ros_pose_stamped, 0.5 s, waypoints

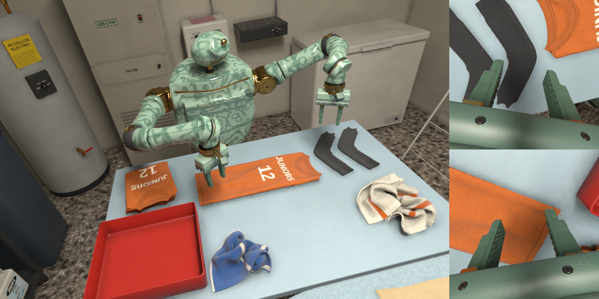R 568 -74 926, 0 1 -100, 56 -83 -1, 50. L 457 394 989, 6 -6 -100, -50 -87 3, 50. Base. Camera 1294 -98 1584, -80 8 -60, 19 97 -12
right_pose: {position: {x: 0.5680, y: -0.0738, z: 0.9261}, orientation: {x: -0.956, y: -0.295, z: -0.002, w: 0.005}}
right_gripper: {position: 0.0501}
left_pose: {position: {x: 0.4565, y: 0.3944, z: 0.9888}, orientation: {x: 0.965, y: -0.259, z: 0.035, w: 0.023}}
left_gripper: {position: 0.0498}
base: {forward: 0.0000, left: 0.0000, turn_left: 0.000}

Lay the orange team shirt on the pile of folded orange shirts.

right_pose: {position: {x: 0.5678, y: -0.0738, z: 0.9260}, orientation: {x: -0.956, y: -0.295, z: -0.002, w: 0.005}}
left_pose: {position: {x: 0.4270, y: 0.4070, z: 0.9597}, orientation: {x: 0.986, y: -0.106, z: 0.053, w: 0.118}}
base: {forward: -0.0001, left: 0.0001, turn_left: 0.000}
